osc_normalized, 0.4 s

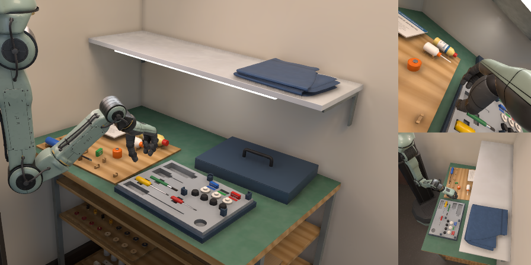R 431 194 898, 8 7 -99, 70 71 10, 43, tips 19 25 148, 31 87 150, 8 87 150, -14 49 80. Base. Camera 467 -1253 1625, 11 91 -40, 99 -9 6

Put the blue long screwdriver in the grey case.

[-0.391, 0.357, -0.001, -0.020, 0.028, 0.009, 0.25, 0.000, 0.000, 0.000, 0.000, 0.000, 0.000, 0.000, 0.000, 0.000, 0.000, 0.000, 0.000, 0.000, 0.000, 0.000]
